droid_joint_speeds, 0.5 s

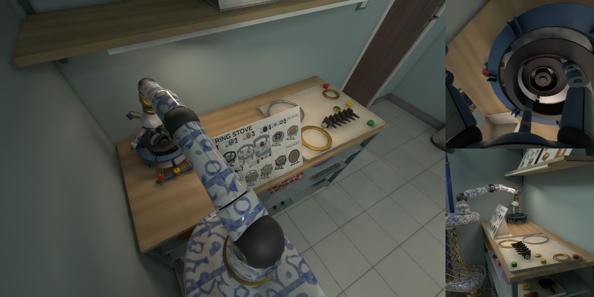R joints -9 68 -4 40 19 80 61, 662 143 926, -16 24 -96, 50 -82 -28, 142, tips 0 -109 127, 57 57 146, -55 57 146. Torso joints 582. Base. Camera 9 117 1600, 55 -28 -79, -46 -89 0

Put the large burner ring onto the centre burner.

[0.00, 0.04, 0.00, 0.00, 0.00, -0.03, -0.01, 0.00, 0.000, 0.000, 0.000, 0.000, 0.000, 0.000, 0.000, 0.000, 0.000, 0.000, 0.000, 0.000, 0.000]
